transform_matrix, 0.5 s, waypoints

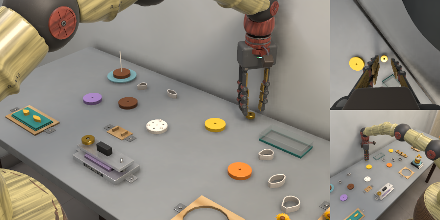R 847 28 47, 0 0 -100, 83 -56 -1, 38. Base. Camera -143 -642 737, 60 61 -51, 70 -71 -3
matrix: 0.560 0.829 -0.004 0.847 0.829 -0.560 0.004 0.028 0.001 -0.006 -1.000 0.047; gripper: 0.038
base: 0.000 0.000 0.000

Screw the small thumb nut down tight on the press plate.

matrix: 0.560 0.828 -0.004 0.847 0.828 -0.560 0.004 0.032 0.001 -0.006 -1.000 0.025
